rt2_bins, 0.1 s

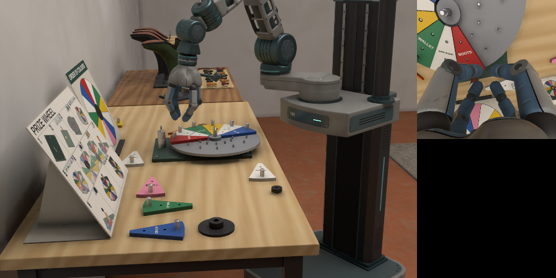R 534 -152 135, 14 -6 -99, 99 -3 14, 25, tips 0 -22 158, 22 0 158, 0 22 157, -22 0 157. Base. Camera 1421 1169 552, -57 -76 -30, -79 61 -3

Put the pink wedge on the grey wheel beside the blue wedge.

0 144 142 128 126 130 151 214 128 128 128 128 128 128 128 128 128 128 128 128 128 128 128
